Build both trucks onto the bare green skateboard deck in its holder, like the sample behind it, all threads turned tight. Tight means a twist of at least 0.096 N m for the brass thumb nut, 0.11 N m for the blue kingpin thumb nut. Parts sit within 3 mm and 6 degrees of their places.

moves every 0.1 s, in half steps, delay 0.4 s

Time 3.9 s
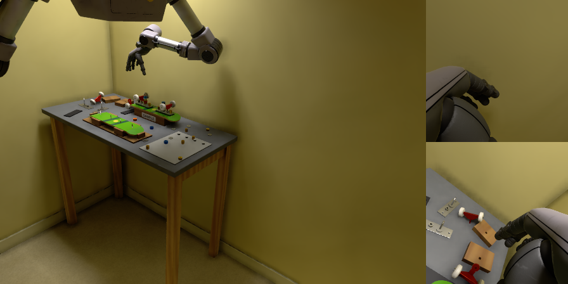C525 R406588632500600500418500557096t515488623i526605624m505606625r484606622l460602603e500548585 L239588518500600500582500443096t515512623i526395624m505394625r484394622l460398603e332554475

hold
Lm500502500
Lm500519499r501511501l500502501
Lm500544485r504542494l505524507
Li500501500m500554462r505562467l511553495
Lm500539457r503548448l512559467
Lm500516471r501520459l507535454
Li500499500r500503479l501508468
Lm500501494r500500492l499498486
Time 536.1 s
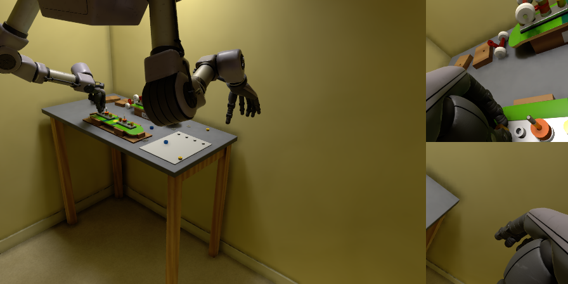C525 R527588488500600500557500582096t515488623i526605624m505606625r484606622l460602603e481548394 L372628587500600500489500401003t518463624i521443625m505445624r488457555l472460551e330554495

L500502500499510498500
L500502500500508500500t500467483
L500502500500508500500
L500502500500508500500
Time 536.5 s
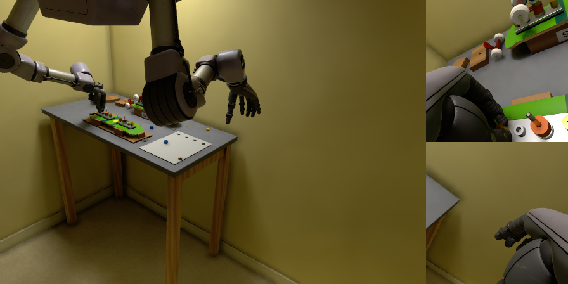C525 R527588489500600500557500582096t515488623i526605624m505606625r484606622l460602603e481548394 L372628587499600500484500401003t518462624i521443625m505445624r488457555l472460551e328553496

L500502500500508500500
L500500500500498500500t498467484i498521491
hold
hold
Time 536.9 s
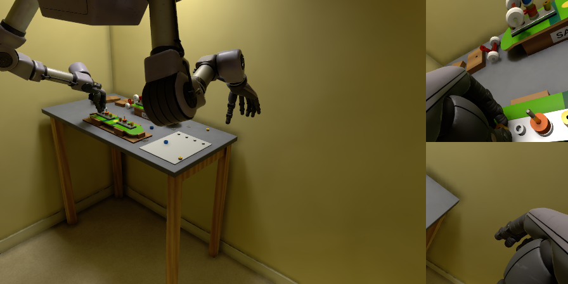C525 R527588488500600500557500582096t515488623i526605624m505606625r484606622l460602603e481548394 L371628587500600500479500402003t518462624i521442625m505445624r488457555l472460551e327552496

hold
hold
L500500500500510500500
L500500500500518500500t497467483i498522490
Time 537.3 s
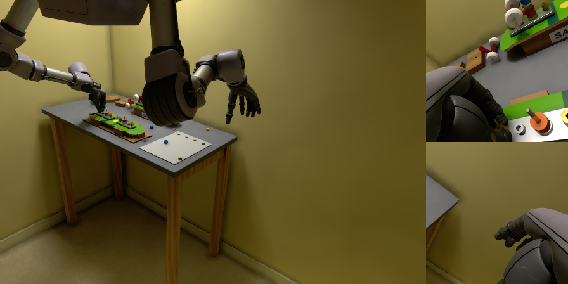C525 R527588488500600500557500582096t515488623i526605624m505606625r484606622l460602603e481548394 L371628587500600501479501402003t518462624i521442626m505445624r488457555l472460551e327552496

L500500500500520500500
L501500502499520498500
L500500500500498500500
hold
Lt496468483
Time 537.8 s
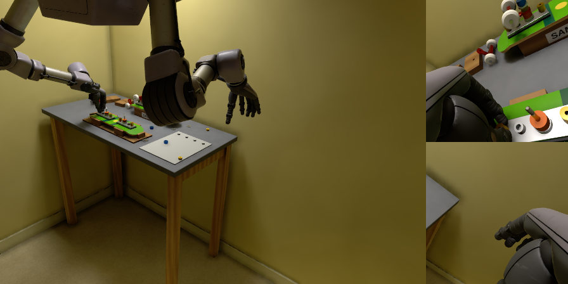C525 R527588489500600500557500582096t515488623i526605624m505606625r484606622l460602603e481548394 L371628587499600501471501404003t518462624i521442626m505445624r488457555l472460551e325551497

hold
hold
Lt497474488i499518492m500511494
Lt498490497i500507498m500504498
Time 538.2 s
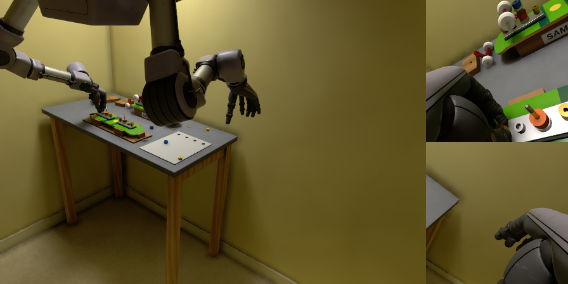C525 R528588488500600500557500582096t515488623i526605624m505606625r484606622l460602603e481548394 L372628587499600501471501404003t518462624i521442626m505445625r488457555l472460551e326551497

Lt500501500i500499500m500499500
hold
Lm500499500
Lt499500500i500499500m500499500
Lt499502500i500498500m500497500
Lt498506499i500495499m500493500r500501503l500501502
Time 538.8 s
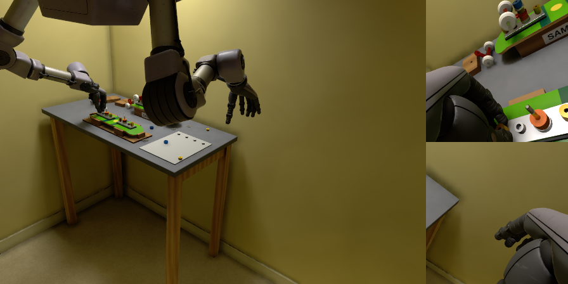C525 R527588489500600500557500582096t515488623i526605624m505606625r484606622l460602603e481548394 L371628587499600501471501404006t519464625i522440626m505444625r488457555l472460551e326551497

Lt497506499m500492500r500502506l500501504
Lt498503500i500499500m500496501r500503506l500501504
Li500501500r500501506l500501505
Lm500501500r500500504l500501504
Lr500500503l500501503
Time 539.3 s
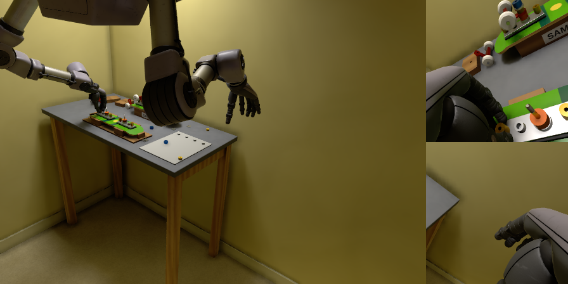C525 R527588489500600500557500582096t515488623i526605624m505606625r484606622l460602603e481548394 L371628587499600501471501404013t518467624i522438626m505440625r488458556l472460551e325551497

Lr500500502
Ll500500501
hold
hold
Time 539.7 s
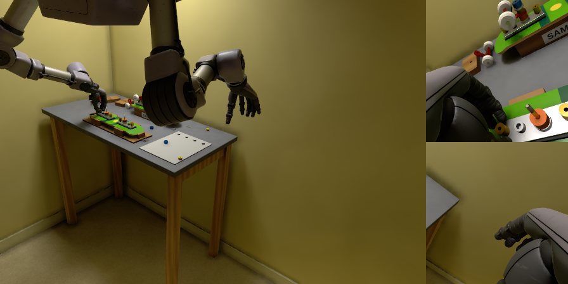C525 R527588489500600500557500582096t515488623i526605624m505606625r484606622l460602603e481548394 L371628587499600501471501404018t516470624i522437625m505437625r489460565l473462558e325551497

L500472500t499504500i500496500m500496500
L504446505500502500500t499507500i501493500m500493500
L517446536500508506500t500510500i501490500m500490500
L535462568502512512500t500510500i501490500m500490500
L554484595506516517500t500511500i501490500m500489500
L556502601507516519500t500511500i501490500m500489500
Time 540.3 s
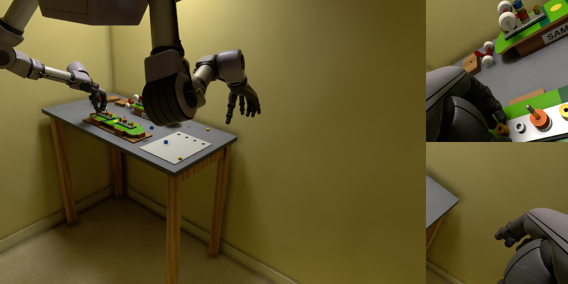C525 R528588488500600500557500582096t515488623i526605624m505606625r484606622l460602603e481548394 L372625587499600501471501404022t515472624i522434625m505435625r489460566l473462559e322549498

L557512603507518519500t500511500i501489500m500489500
L557512605509518518500t500511500i501489500m500490500
L557512603511518517500t500511500i501489500m500490500
L556512601511516517500t500511500i501490500m500489500
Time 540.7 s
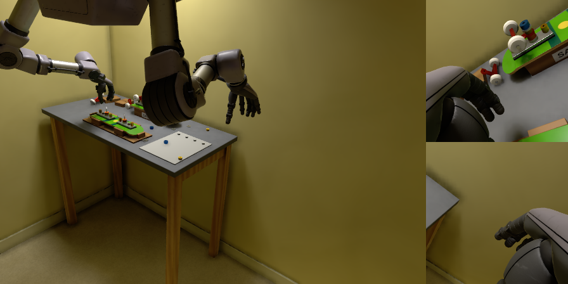C525 R527588489500600500557500582096t515488623i526605624m505606625r484606622l460602603e481548394 L377618598493600503464500407045t515483624i523423625m505423625r489460566l473462559e328554507

L554510602511516517500t500511500i501490500m500489500
L554512602511518517500t500510499i501491500m500489500
L544520580509514514500t500507498i501493499m500492500
L528528554508510510500
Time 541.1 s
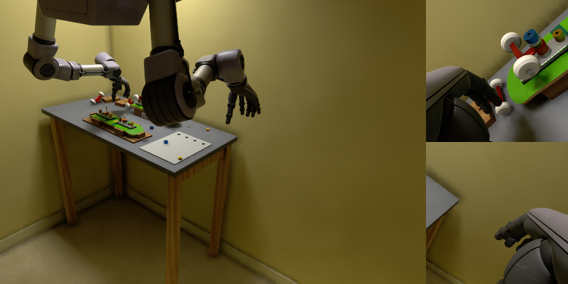C525 R527588488500600500557500582096t515488623i526605624m505606625r484606622l460602603e481548394 L389621620481598510452500412073t515497625i525409625m505409625r489460566l473462559e350564522

L511522524
L503510509
hold
hold
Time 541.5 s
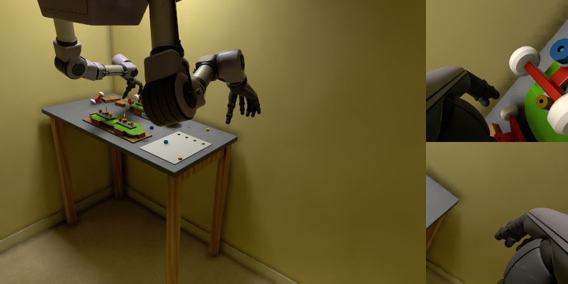C525 R528588489500600500557500582096t515488623i526605624m505606625r484606622l460602603e481548394 L400624641471594520442499418096t515511623i526395625m505394625r489460566l473462559e371565539

hold
hold
hold
hold
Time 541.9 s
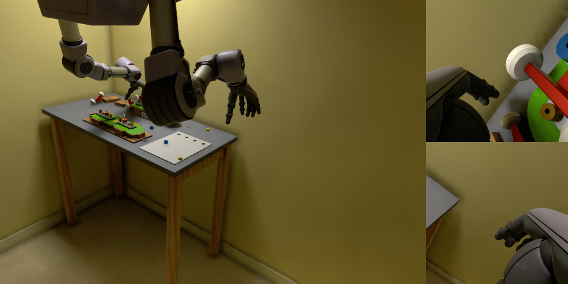C525 R527588489500600500557500582096t515488623i526605624m505606625r484606622l460602603e481548394 L400626643470593521441499419096t515512623i526394624m505394625r489460566l473462559e372564540

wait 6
L495518504
L490536508
L486542509
L488536507
L491530505
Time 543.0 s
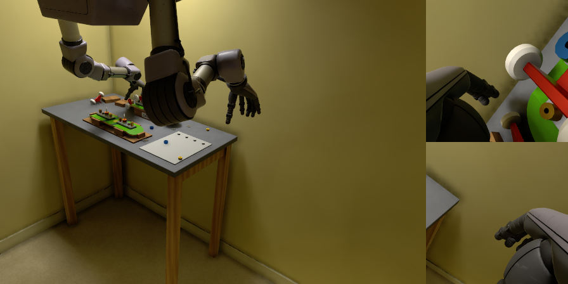C525 R527588489500600500557500582096t515488623i526605624m505606625r484606622l460602603e481548394 L400626643470593521441500419096t515512623i526394624m505394625r489460566l473462559e372564540

L493524505
hold
L498504501
hold
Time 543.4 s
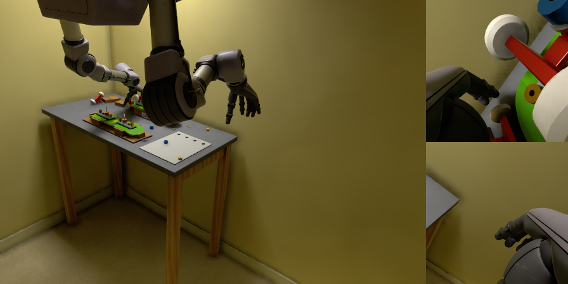C525 R527588489500600500557500582096t515488623i526605624m505606625r484606622l460602603e481548394 L398634645470593521441500419096t515512623i526394624m505394625r489460566l473462559e373564543

hold
hold
hold
hold
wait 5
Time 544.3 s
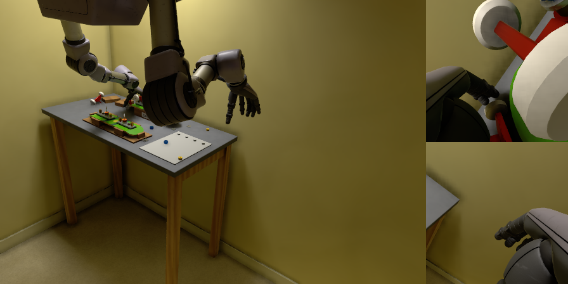C525 R527588489500600500557500582096t515488623i526605624m505606625r484606622l460602603e481548394 L397636645470593521441500419096t515512623i526394624m505394625r489460566l473462559e374563544

Lt500496501i500501500m500501500
Lt500490502i500504501m500504500
Lt500490502i499505501m500505500
Lt500493501i499507501m500505500
Lt500495500m500505500
Li500504500m500505500
Lt500502500i500498500m500505500
Lt500498500i500501500m500501500
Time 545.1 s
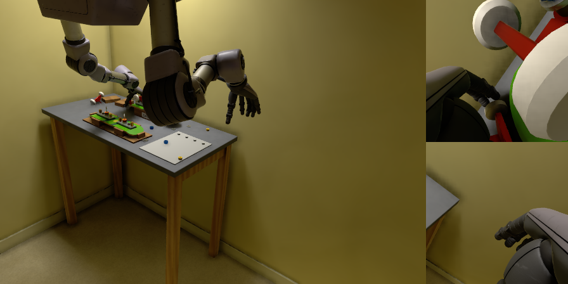C525 R527588489500600500557500582096t515488623i526605624m505606625r484606622l460602603e481548394 L397636645470593521441500419089t515503625i525399626m505398625r489460566l473462559e374563544

Lt501484501i500506501m500505500r500500499l500500499
Lt502472500i499512501m500510500r500500497l500500497
Lt502468498i499515501m500515499
Lr500500497l500500498
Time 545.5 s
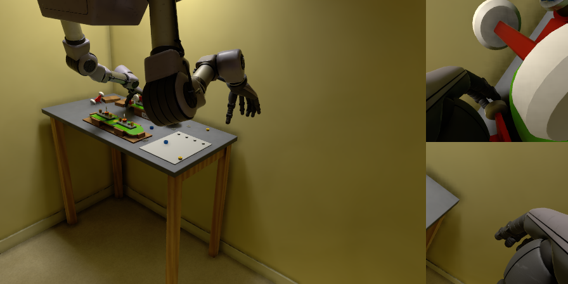C525 R527588489500600500557500582096t515488623i526605624m505606625r484606622l460602603e481548394 L397637645470593521441500419085t514503624i525402626m505403625r489460566l473462559e374563544

Lt502469498i499516502m500516500r500500497l500500498
Ll500500498
Lt502470498r500500497l500500498
hold
L500480500i499516501m500516499r500499497l500499498
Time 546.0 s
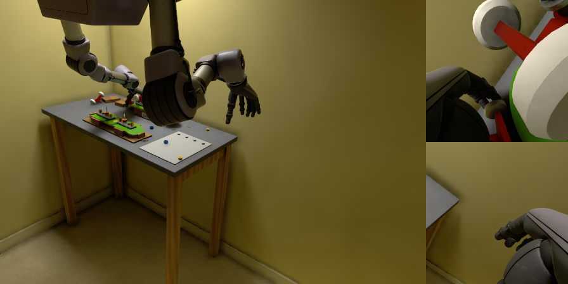C525 R527588489500600500557500582096t515488623i526605624m505606625r484606622l460602603e481548394 L397637645470593521441500419080t514498625i525403625m505403625r489460563l473462556e374563544

L500454500
L500420500
L499400498r500499499l500499498
L501390485496500495500
